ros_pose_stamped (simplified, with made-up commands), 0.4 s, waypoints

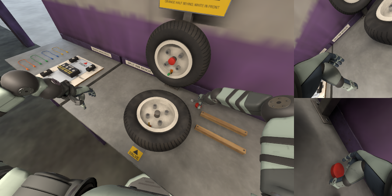R 649 -266 22, 0 -2 -100, 99 -17 0, 42, tips 13 2 104, 13 77 105, 5 37 62, -8 34 55. L 432 362 197, -1 1 -100, -100 6 1, 70, tips 13 2 105, 18 -81 105, 3 -81 105, -10 -81 102. Base. Camera 132 14 635, 64 10 -76, 16 -99 0
right_pose: {position: {x: 0.6488, y: -0.2659, z: 0.0216}, orientation: {x: 0.763, y: 0.646, z: -0.006, w: 0.005}}
right_gripper: {position: 0.0420}
right_thumb: {thumb_x: 0.0128, thumb_y: 0.0023, thumb_z: 0.1044}
right_index: {index_x: 0.0127, index_y: 0.0768, index_z: 0.1053}
right_middle: {middle_x: 0.0054, middle_y: 0.0369, middle_z: 0.0621}
right_ring: {ring_x: -0.0084, ring_y: 0.0338, ring_z: 0.0554}
left_pose: {position: {x: 0.4324, y: 0.3623, z: 0.1975}, orientation: {x: -0.685, y: 0.728, z: 0.005, w: 0.000}}
left_gripper: {position: 0.0704}
left_thumb: {thumb_x: 0.0125, thumb_y: 0.0024, thumb_z: 0.1047}
left_index: {index_x: 0.0179, index_y: -0.0806, index_z: 0.1050}
left_middle: {middle_x: 0.0032, middle_y: -0.0807, middle_z: 0.1053}
left_ring: {ring_x: -0.0105, ring_y: -0.0810, ring_z: 0.1023}
base: {forward: 0.0000, left: 0.0000, turn_left: 0.000}

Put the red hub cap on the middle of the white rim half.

right_pose: {position: {x: 0.6481, y: -0.2655, z: 0.0119}, orientation: {x: 0.763, y: 0.647, z: -0.004, w: 0.006}}
right_gripper: {position: 0.0419}
right_thumb: {thumb_x: 0.0119, thumb_y: 0.0027, thumb_z: 0.1045}
right_index: {index_x: 0.0127, index_y: 0.0769, index_z: 0.1051}
right_middle: {middle_x: 0.0055, middle_y: 0.0371, middle_z: 0.0620}
right_ring: {ring_x: -0.0084, ring_y: 0.0336, ring_z: 0.0551}
left_pose: {position: {x: 0.4316, y: 0.3621, z: 0.1979}, orientation: {x: -0.685, y: 0.728, z: 0.005, w: 0.000}}
left_gripper: {position: 0.0699}
left_thumb: {thumb_x: 0.0125, thumb_y: 0.0023, thumb_z: 0.1047}
left_index: {index_x: 0.0178, index_y: -0.0799, index_z: 0.1058}
left_middle: {middle_x: 0.0033, middle_y: -0.0801, middle_z: 0.1052}
